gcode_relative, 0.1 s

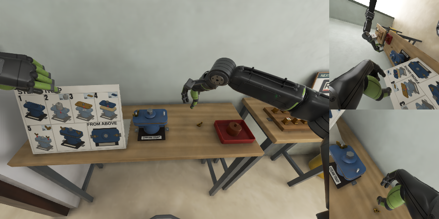R 550 -130 179, -1 1 -100, 91 42 0, 32, tips 15 24 124, 23 70 126, 6 70 125, -10 40 66, -21 39 59. L 423 324 345, 58 1 -81, -1 100 0, 20, tips 15 -22 125, 15 -71 125, 7 -44 74, -10 -40 66, -22 -39 59. Base. Head -2 43. Camera 106 -2 559, 73 -3 -68, -4 -100 0

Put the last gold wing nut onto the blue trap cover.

T1 G91 G1 X0.8 Y-21.3 Z-5.7 A0.1 B-0.1 C0.5 S31.9
T2 G91 G1 X0.0 Y0.0 Z0.0 A0.0 B0.0 C0.0 S19.7
